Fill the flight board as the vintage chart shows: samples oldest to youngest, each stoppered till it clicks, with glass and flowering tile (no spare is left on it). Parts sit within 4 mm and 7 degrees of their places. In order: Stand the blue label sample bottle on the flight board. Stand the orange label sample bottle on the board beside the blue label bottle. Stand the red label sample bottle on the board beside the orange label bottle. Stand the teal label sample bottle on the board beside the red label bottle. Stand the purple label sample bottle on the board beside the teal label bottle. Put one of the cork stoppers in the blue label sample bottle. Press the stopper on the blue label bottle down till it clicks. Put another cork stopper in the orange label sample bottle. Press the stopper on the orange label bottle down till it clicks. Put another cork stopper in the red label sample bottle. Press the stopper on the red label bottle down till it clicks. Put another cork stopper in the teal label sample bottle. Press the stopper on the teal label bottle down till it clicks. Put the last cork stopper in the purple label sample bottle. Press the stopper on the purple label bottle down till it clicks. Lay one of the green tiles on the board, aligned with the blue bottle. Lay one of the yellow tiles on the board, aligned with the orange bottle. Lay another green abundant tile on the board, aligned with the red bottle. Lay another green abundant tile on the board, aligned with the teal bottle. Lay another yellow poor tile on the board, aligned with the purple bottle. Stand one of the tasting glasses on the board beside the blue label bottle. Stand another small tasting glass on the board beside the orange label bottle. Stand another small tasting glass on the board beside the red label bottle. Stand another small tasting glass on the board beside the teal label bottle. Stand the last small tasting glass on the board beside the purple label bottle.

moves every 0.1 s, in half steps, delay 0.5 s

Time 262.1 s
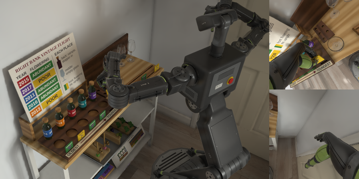C540 R626728686500600500465500593096t515488623i521606624m504606625r487607622l472604602e702716666 L476779578524593471578464449001t514461624i524445625m506445625r490457556l478458551e493722503

L503500499
hold
hold
hold
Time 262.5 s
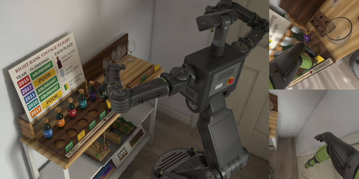C540 R626728686500600500465500594096t515488623i521606624m504606625r487607622l472604602e702716666 L477790574524592470578463449001t514461624i524445625m506445625r490457556l478458551e495724500

hold
L502498501
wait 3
L503500499501502503500
L505504498506504507500
L506508496508504508500
L503508497
